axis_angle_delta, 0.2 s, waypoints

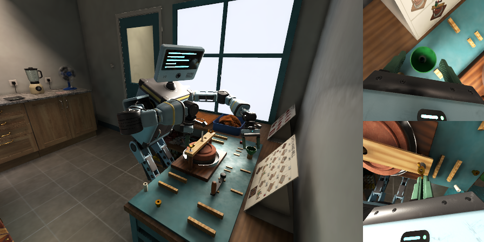R 394 -232 206, -4 -2 -100, 48 -88 0, 3. L 683 141 97, 28 -38 -88, -81 -59 0, 86. Base. Camera 800 -944 651, -49 79 -35, 85 53 1

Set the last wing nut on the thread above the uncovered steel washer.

right rotation: -0.40 0.83 -0.40 1.8; gripper: 0.0
left position: 0.0 0.0 -0.1
base: 0.0 0.0 0.0
